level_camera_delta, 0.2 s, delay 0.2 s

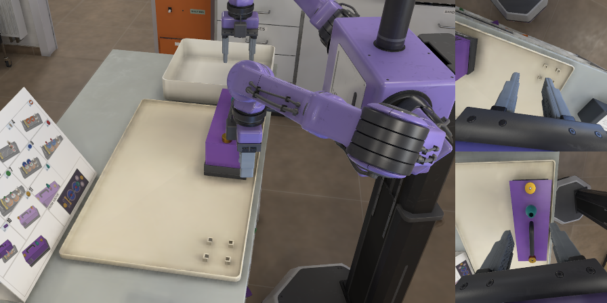R 44 609 1200, 0 100 0, 100 0 1, 60. L 56 674 814, 0 100 0, 3 0 -100, 39. Base. Camera 1742, 1 62 79, 100 -2 0

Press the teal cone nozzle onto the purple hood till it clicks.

done
